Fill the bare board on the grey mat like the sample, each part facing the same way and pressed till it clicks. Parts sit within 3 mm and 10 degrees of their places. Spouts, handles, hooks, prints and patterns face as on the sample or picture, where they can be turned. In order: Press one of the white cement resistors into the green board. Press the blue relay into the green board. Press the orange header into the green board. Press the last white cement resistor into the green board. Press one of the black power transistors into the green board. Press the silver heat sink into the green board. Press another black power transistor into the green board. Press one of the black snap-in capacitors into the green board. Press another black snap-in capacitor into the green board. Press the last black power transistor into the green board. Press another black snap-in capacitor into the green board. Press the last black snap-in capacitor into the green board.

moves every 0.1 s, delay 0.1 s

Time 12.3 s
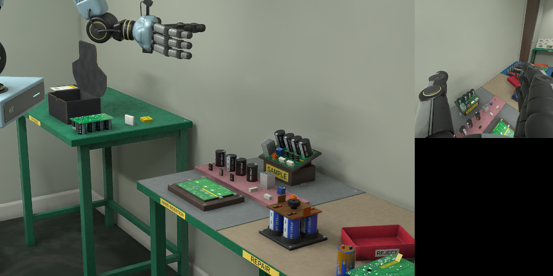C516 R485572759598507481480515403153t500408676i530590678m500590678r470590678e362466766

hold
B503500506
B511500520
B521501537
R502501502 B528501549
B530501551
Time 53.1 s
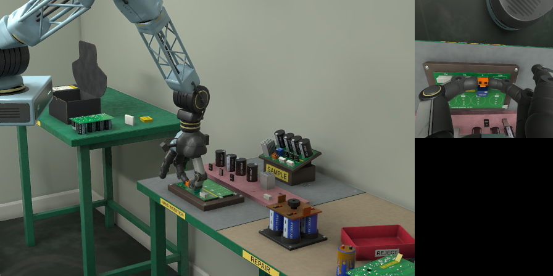C516 R483682745498600504445495583018t500477657i530606670m500517660r470606671e436521693

R500501499
R500502500
R500503500
R500503500
hold
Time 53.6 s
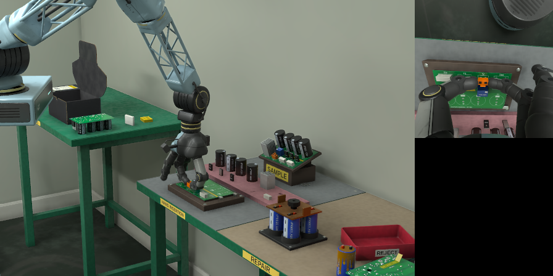C516 R484683745498600503444496583018t500477657i530606670m500517660r470606671e436522694

hold
hold
Rt500505498m500493497
Rt500508497i500498501m500488495r500499501
R500502500t500510496i500494503m500486493r500495503
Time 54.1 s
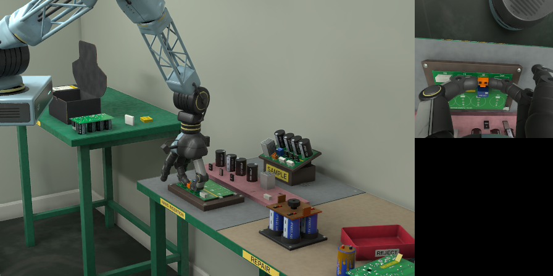C516 R484684745498600504444496583017t500477657i530606670m500517660r470606671e437522694

R500504500i500492504m500485493r500494503
R500505500t500509496i500493504
R500504500i500494503r500495502
R500505500r500495502
R500506500
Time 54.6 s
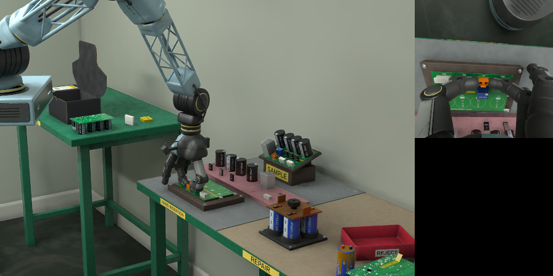C516 R483685745498600503444496583015t500479656i530597675m500517660r470598674e437523694

R500506500
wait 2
R500502500t500513494i500501500m500478488r500501500
R500499500t500512494m500479489
R500498500t500504498i500499500m500492497r500501500
R500498500t500499500i500499500m500500501r500499500
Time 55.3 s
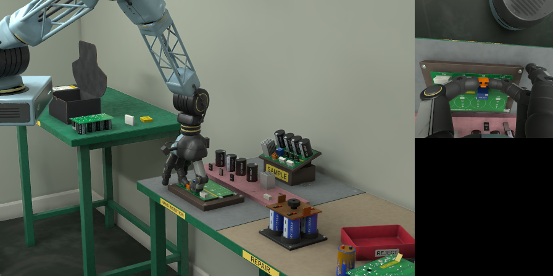C516 R483685745498600503444496583015t500479656i530597675m500517659r470597675e437522694

R500497500m500501500
R500495500t500499499
R501491500500501500500t500499499m500500499
R503487499500502500500t500497500m500502499
R510484498500507501500i500504498m500504499r500504498
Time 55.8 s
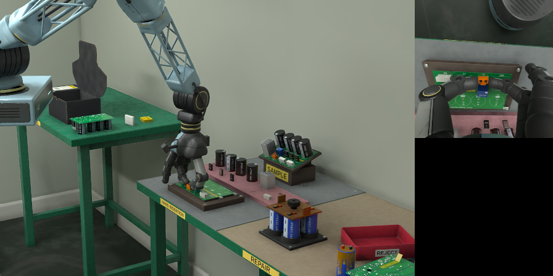C516 R484682745498600504445496583019t500477656i530596675m500519660r470595675e435520694

R517484497501513501500t500502501i500516491m500501500r500516491
R525486495501519500500i500520488r500520488e497500496
R530489493501523500500t500502501i500516490r500516490
R534491493501526500500t500501501i500511493r500511492
R536492493501527500500i500508494r500508494
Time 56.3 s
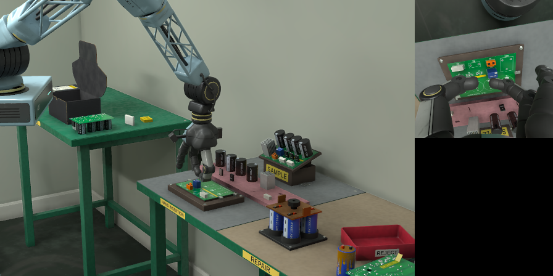C516 R495675742499600506473494596019t500478657i530615664m500520660r470615664e435520693

R536494493501528500500i500507494r500506496
R536495492501528500500i500505496r500504497
R537497492501528499500r500504497
R537497493501528499500
R536498492501528499500
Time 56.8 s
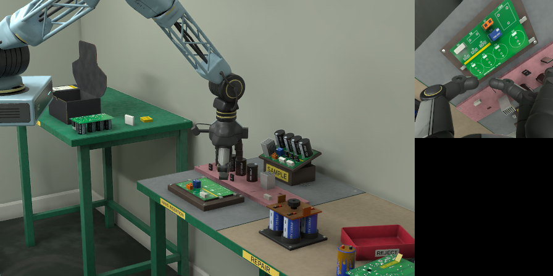C516 R515672738502600508523492597019t500478657i530625657m500520660r470624658e439523697

R537500492501527498500e511510509
R537502492500527498500e512512510
R536504493500527498500e514512514
R533507494501525498500
R530510494501522498500
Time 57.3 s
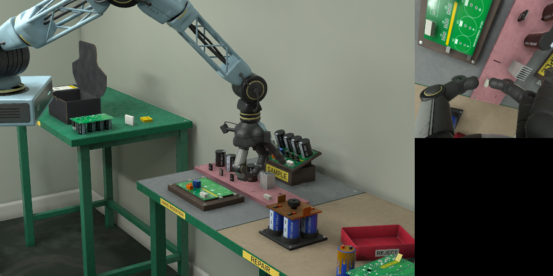C516 R534673734507599508567490573019t500478657i530624657m500520660r470625657e446530703

R524515494500518499500
R517519497500513499500
R509519499499507499500
R504516499499503499500
R501511500
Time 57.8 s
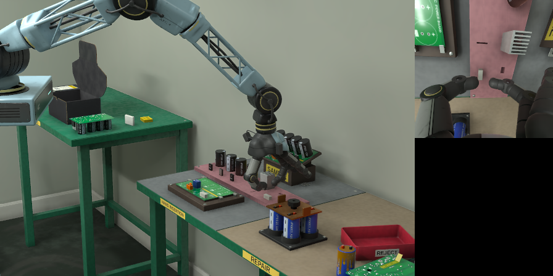C516 R543681732509599506583489554019t500478657i530624657m500520660r470625657e452538708

R500506500
hold
hold
hold
hold
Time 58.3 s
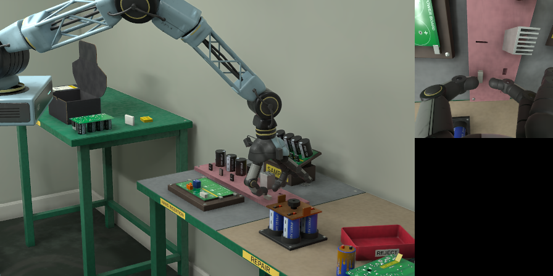C516 R543683732509599506583489554019t500478657i530624657m500520660r470625657e452539708

hold
R499503500m500499500
R498506499t500502500i500498502m500497499r500496503
R497509499t500501500i500500499m500499500r500499500
R497509498500499499500t500502499i500498501m500497499r500497502
R498508499t500500501i500502498m500500501r500503498
R499506499500500500500i500503497
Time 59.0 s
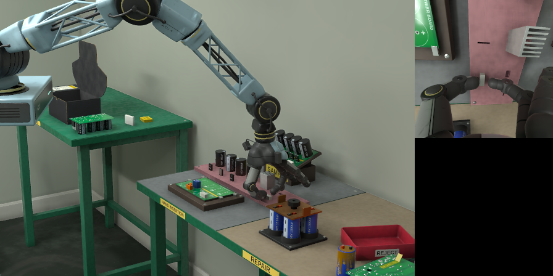C516 R542687731510599506583488555016t500479657i530620661m500518659r470622658e453541707

Rt500500501i500503497m500501501
R500503500i500505496
Ri500505496
Rt500502501m500496500
Rt500504501m500495500
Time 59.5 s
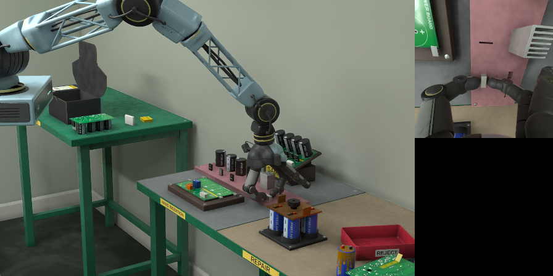C516 R542688731510599506583489555015t500480657i530623659m500518660r470625657e453541708

Rm500495500
Rt500503501m500495500
Rt500498501m500499499
Rt500499500i500498502m500496497r500497503
Ri500494505r500494505
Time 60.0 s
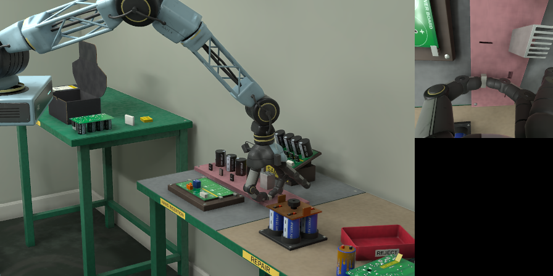C516 R542688731510599506583489555008t500483657i530624657m500514660r470625657e453541708

Rt500501500i500493506m500496498r500492507
Ri500493506r500493506
Ri500493505r500493505
Rm500497499r500496503
R500501501
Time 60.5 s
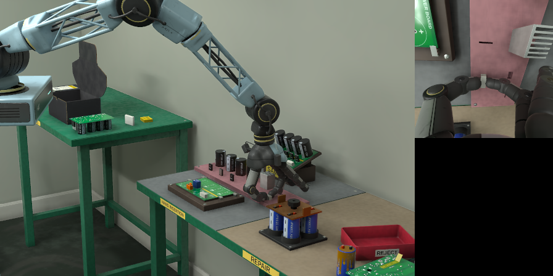C516 R542688731510599506583489555007t500483656i530614666m500513659r470614666e453541708

R500498501i500495503r500496502
R500495501i500494504r500497502
R500491500i500494504r500496502
R499488500t500502500r500495503
R499486500
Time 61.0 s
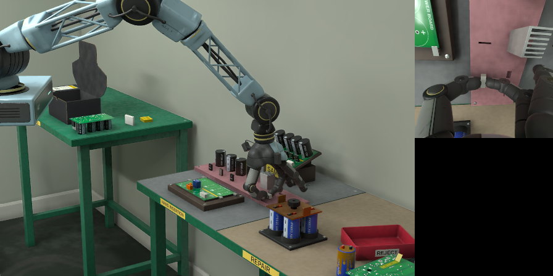C516 R542685731510599506583488555007t500482657i530607670m500513660r470610668e452539708

R496482500
R490476500
R477474501
R463479502e479466494
R452485502
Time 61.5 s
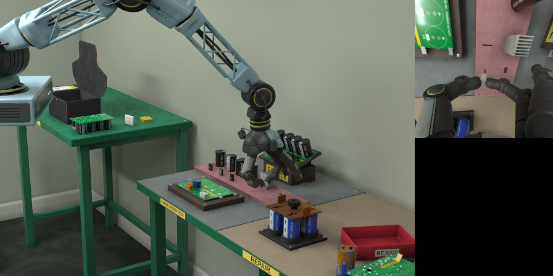C516 R536675732510599506583488555007t500483657i530606671m500513660r470606670e445526707

R446491503
R444496504
R443501504501501501500
R446504503
R450507503
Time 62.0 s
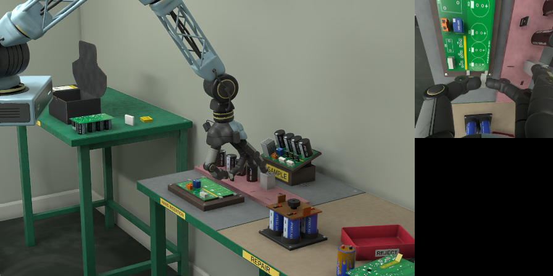C516 R507672734511599507583487554007t500483657i530606671m500513660r470606671e435509708

R458510503
R467513502
R478515501
R487516501
R494513501
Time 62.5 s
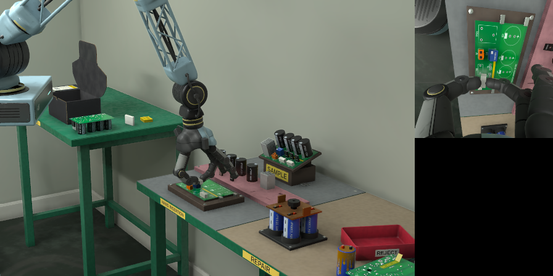C516 R490678735510599507583488554007t500483657i530606671m500513660r470606671e435507713

R499508500
hold
R500501500
hold
hold
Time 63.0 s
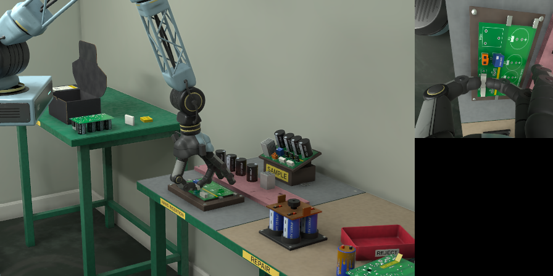C516 R489681735510599507583488554007t500483657i530606671m500513660r470606671e436508713

hold
Rt500503499i500499500m500497500
hold
hold
hold
R501501501499501501500
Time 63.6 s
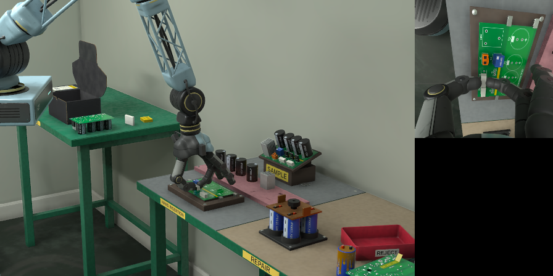C516 R489681735510599507583488554007t500483657i530605671m500513661r470606671e436508713

R501503502498502503500
R501504503
R500504501499501502500
R500502500
R501502500
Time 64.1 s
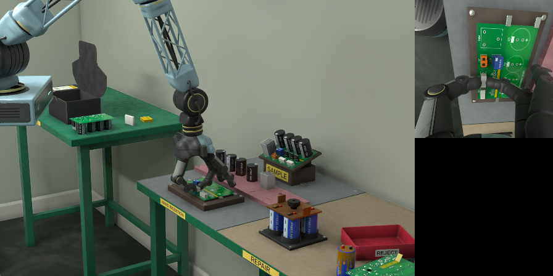C516 R489683736506600505585492552007t500484657i530605671m500513661r470606671e438510716

R501503500
R500503500
Rt500502499m500495498
hold
R500501500
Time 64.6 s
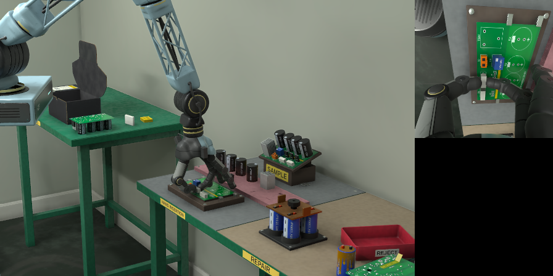C516 R489684736506600505585492552006t500484657i530605671m500513661r470606671e439511716

hold
Ri500501499m500494497
Rt500505497i500501500m500490495
Rt500507496i500497502m500486493r500496502
R500503501i500493504r500494503
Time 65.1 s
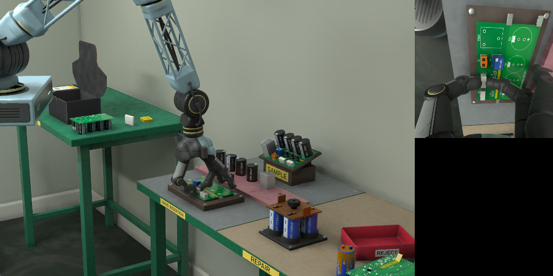C516 R489684736506600505585492552006t500484657i530606670m500513661r470606671e439511716

R500504501t500508496r500493504
R500505501i500494503m500487493r500493503
R500506501i500494503r500493503
R500507501
R500508500
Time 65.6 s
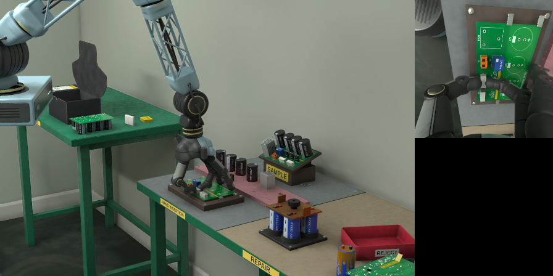C516 R489685736507600505585491553005t500484656i530601673m500512660r470602673e439511716

hold
hold
R500503500t500513494i500496502m500480488r500495503
R500500500t500512494i500497502m500481489r500497502
R500499500t500504498i500499501m500493497r500499501
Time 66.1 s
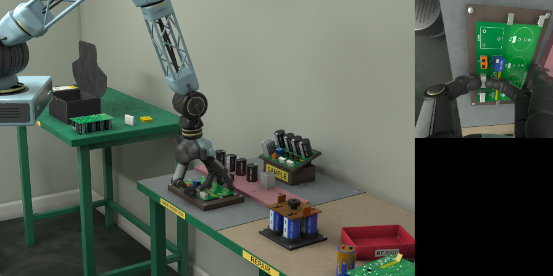C516 R489685736508600505585491553004t500484657i530602673m500511660r470602672e439511716

Rt500500499i500499500m500501500r500499500
R500498500t500499500i500499500
R499496500t500499499m500501499
R499490500t500499499m500501499e494495495
R500486500t500497499m500503499
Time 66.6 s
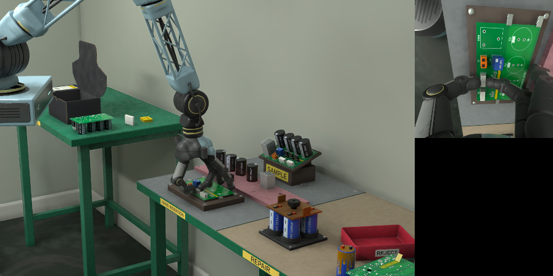C516 R489683736506600505585492553008t500482656i530601673m500513660r470601672e438510715

R500483500t500496500i500504498m500505500r500505498
R500484500t500497501i500512493r500511494
R500489500t500499501i500515491r500514492
R500495500i500515490r500514490
Rt500500501i500512491r500512491
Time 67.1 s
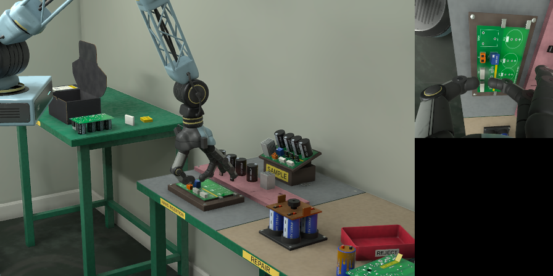C516 R489677736506600505585492552016t500479657i530616664m500518660r470616664e434506714

Rr500508493
Ri500504496r500505496
Ri500502498
Rt500500501i500502498m500501500
Rt500492508i500505496m500509507
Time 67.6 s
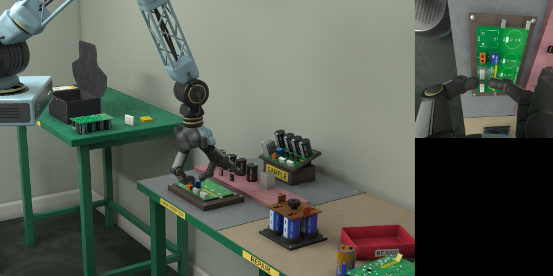C516 R489677736506600505585492553017t500479658i530621660m500518660r470625657e434506714

Rt500473519m500530518
Rt500447520i500502498m500549519
Rt500440511m500556510
hold
Rm500525497
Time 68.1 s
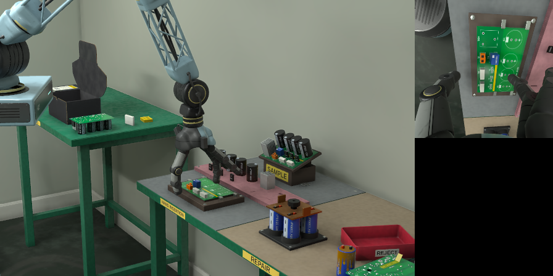C516 R489677736506600505585492553137t500419679i530625657m500579681r470624657e434506714

Rt500488496
Rt500494498
R500499500t500498499m500499500
R500497500t500503500m500494500
R500496501t500507500m500491500
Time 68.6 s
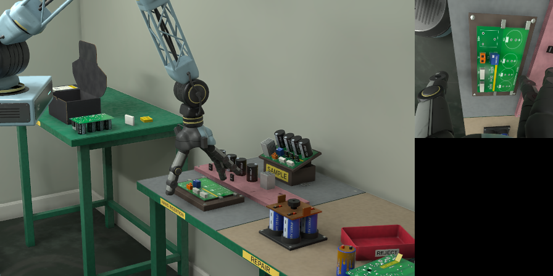C516 R489676736506600505585492553153t500410677i530625657m500588679r470624657e434505714

R501494503t500510499m500490499
R502493505t500510499m500490499
R504492509t500509499m500490499
R505493512t500507500m500490500
R505494514t500506500m500490500
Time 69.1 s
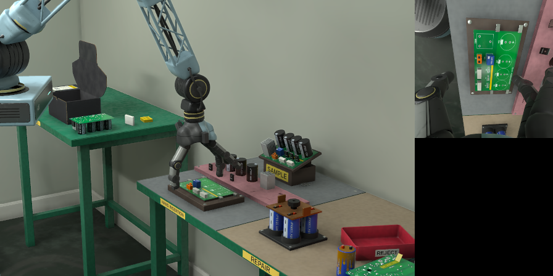C516 R490673740506600505585492553124t500424676i530625657m500571678r470624657e433504716

R505495515t500506500m500489500
R506495515501500499500t500507500m500489500
R506495516t500508499m500489500
R506496516t500508499m500489500
R506496517t500508500m500489500
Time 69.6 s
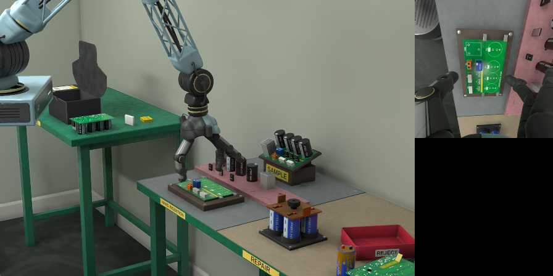C516 R493670748507600505585491552098t500434676i530625657m500555678r470624657e433503720

R506497516500500499500t500509500m500488500
R506497516t500509500m500488500
R506497516t500510500m500488500
R506497516t500509500m500488500
R506497516t500509500m500488500
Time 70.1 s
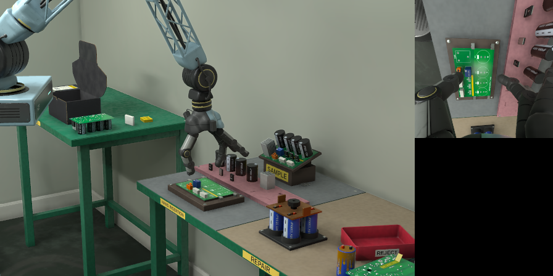C516 R497669756508600505585491553068t500446676i530625657m500537678r470624657e435503726

R505498516501500499500t500510500m500488500
R505498517t500511500m500489500
R506498516t500512500m500489500
R506498516t500512500m500495500r500500499
R506498516t500512500m500495500
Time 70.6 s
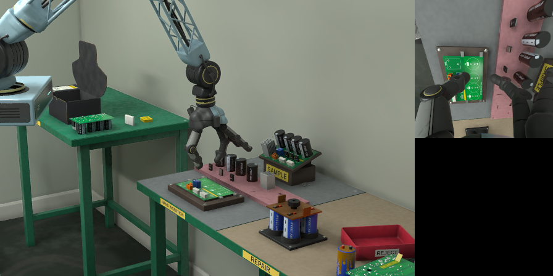C516 R499668764508599506585490552040t500459676i530625657m500522678r470624657e436503730

R506498517500500499500t500512500m500496500r500501499
R506498517t500512500m500497500
R506498517t500512500
R506498516501500499500t500507498i500498502m500489496r500497502
R506499516t500501500i500500499m500499500r500499500
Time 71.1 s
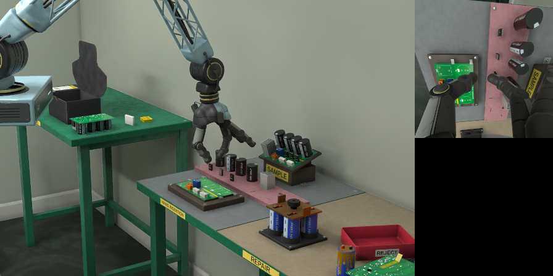C516 R502667772509599506584489552019t500476676i530625657m500518678r470625657e438504735

R506499516t500502500i500500499m500502501e504504505
R506500516t500504499i500500499m500497499r500501500
R506501516t500514495i500497503m500481491r500499502
R506502516500499499500t500502500i500501500m500502500r500501500
R506503516
